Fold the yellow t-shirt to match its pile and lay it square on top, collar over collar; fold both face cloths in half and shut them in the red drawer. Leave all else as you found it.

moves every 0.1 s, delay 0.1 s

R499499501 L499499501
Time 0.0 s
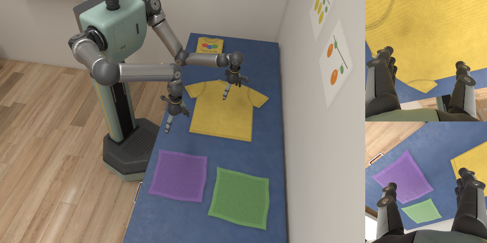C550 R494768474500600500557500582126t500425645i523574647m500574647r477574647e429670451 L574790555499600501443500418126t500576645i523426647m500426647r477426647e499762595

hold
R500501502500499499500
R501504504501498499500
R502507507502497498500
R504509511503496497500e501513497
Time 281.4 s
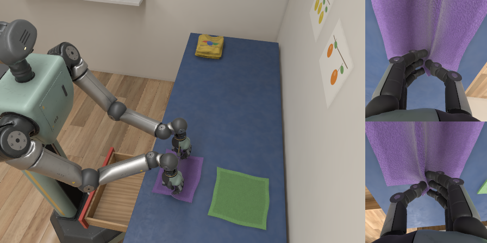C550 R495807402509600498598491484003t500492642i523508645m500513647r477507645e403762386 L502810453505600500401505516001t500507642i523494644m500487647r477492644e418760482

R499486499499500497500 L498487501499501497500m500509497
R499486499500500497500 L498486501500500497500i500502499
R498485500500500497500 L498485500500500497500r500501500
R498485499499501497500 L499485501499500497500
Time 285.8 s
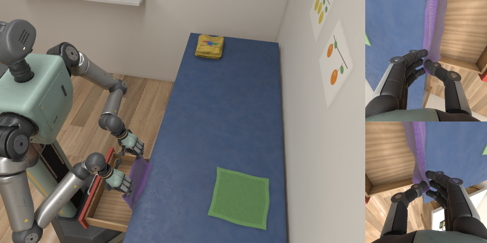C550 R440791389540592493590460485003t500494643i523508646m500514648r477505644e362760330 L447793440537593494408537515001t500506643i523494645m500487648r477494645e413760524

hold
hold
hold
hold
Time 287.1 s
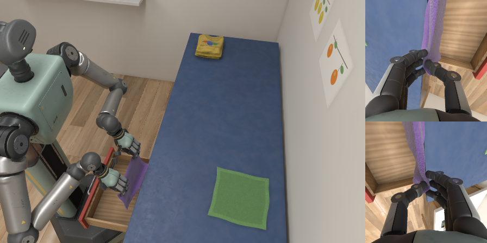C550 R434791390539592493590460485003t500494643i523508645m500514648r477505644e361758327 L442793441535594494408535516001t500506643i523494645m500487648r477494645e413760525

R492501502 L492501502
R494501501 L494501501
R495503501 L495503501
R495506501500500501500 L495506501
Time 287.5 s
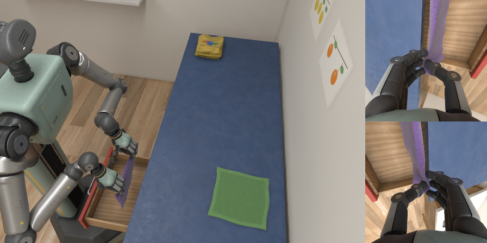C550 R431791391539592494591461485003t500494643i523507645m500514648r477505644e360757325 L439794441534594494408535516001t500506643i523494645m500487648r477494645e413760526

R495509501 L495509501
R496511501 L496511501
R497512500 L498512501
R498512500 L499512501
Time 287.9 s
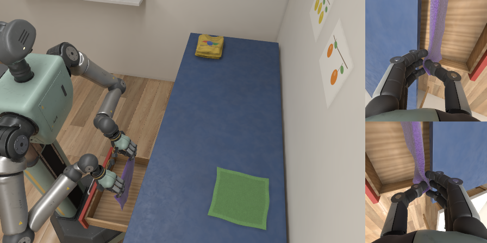C550 R430796391538592493591462485003t500494643i523507645m500514648r477505644e358757325 L437798441534594494407534516001t500506643i523494645m500487648r477494645e411760527

R500511500 L500511500
R502511500500500499500 L502511500
R504512500 L504512500
R505512499 L506512499500500499500
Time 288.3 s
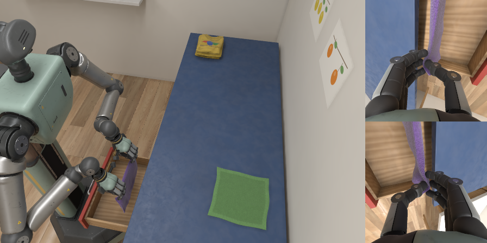C550 R431801391538592493591461485003t500494643i523507645m500514648r477505644e355758326 L438804441534594494407534516001t500506643i523494645m500487648r477494645e407762527

R506512499500500499500 L507512499
R507513499 L507512499
R506512499 L507511499499500499500
R506511499500500499500 L507511499
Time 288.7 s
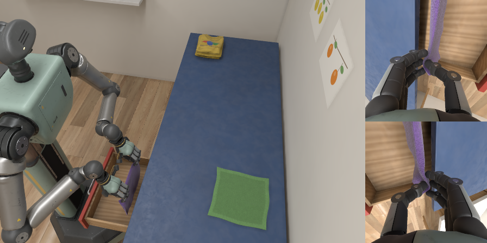C550 R434807390539592494591461484003t500494643i523507645m500514648r477505644e351762332 L441809440535594494408535516001t500506643i523494645m500487648r477494645e402766525

R506511499 L506511499500500499500
R506511499 L506511499500500499500
R506511499499500499500 L507510499m500511496
R506510499 L507510499500500499500
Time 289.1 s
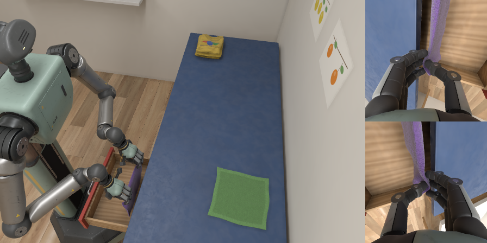C550 R437812390540592494590460484003t500494643i523507645m500514648r477505644e346766340 L444815440535593494408536516001t500506643i523494645m500487648r477494645e396769522

R507509499500499499500 L507509499
R505508500 L506508499500500499500
R503506500500500499500 L504506500
R502504499 L502504501500500499500
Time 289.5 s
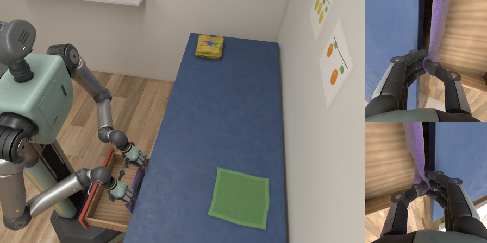C550 R440816389541591494590459485003t500494643i523507645m500514648r477505644e341770349 L448819439536593494408537516001t500506643i523495645m500487648r477494645e391772519

hold
hold
hold
hold
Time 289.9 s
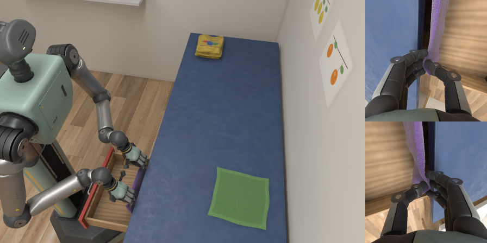C550 R441817389541591493590458485003t500494643i523507645m500514648r477505644e341770351 L448820439537593494408537516001t500506643i523495645m500487648r477494645e389772518

hold
hold
hold
hold
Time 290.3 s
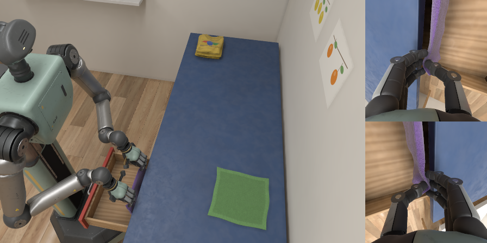C550 R441817389541591493590458485003t500494643i523507645m500514648r477505644e341770350 L448820439537593494408537516001t500506643i523495645m500487648r477494645e389772518

hold
hold
hold
hold
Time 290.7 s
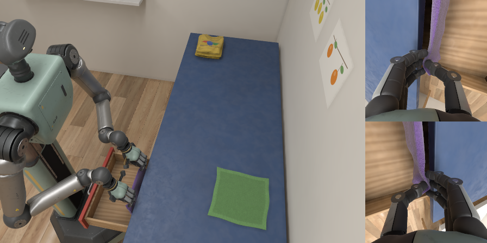C550 R441817389541591493590458485003t500494643i523507645m500514648r477505644e341770350 L448820439537593494408537516001t500506643i523495645m500487648r477494645e389772518

hold
hold
R499501501 L499500500499500500500
R498504501 L499502500
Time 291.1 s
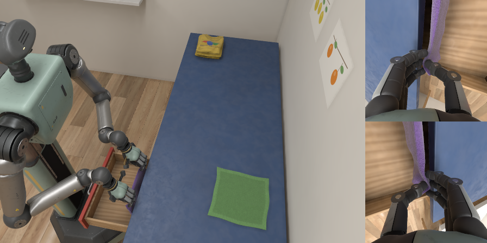C550 R441817389541591493590458485003t500494643i523507645m500514648r477505644e341770350 L448820439537593494408537516001t500506643i523495645m500487648r477494645e389772518

R497505501 L498504500
R497505501500500501500 L497505501
R497505501 L497505501500499500500
R496505502500500501500 L496506501500499501500
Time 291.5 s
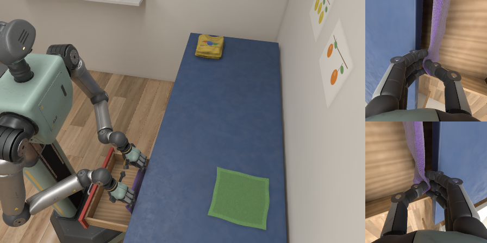C550 R440820389540591493590459485003t500494643i523507645m500514648r477505644e339771352 L447822439537593493408537515001t500506643i523495645m500487648r477494645e386773517

R494504502e495501507 L494505501
R492503501500500501500e494501506 L492503501500500501500
R490502502e495499499 L491502502500500501500
R489502502500500501500e496498494 L489502503
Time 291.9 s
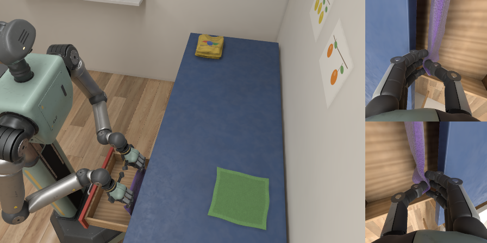C550 R437822390539592493591461485003t500494643i523507645m500514648r477505644e337771355 L445824439535593494408536515001t500506643i523495645m500487648r477494645e384773517

R488502502500500502500 L488502503501500502500
R487502503 L487502503
R489502503500500501500 L488502502500500501500
R488503503 L488503503500500501500
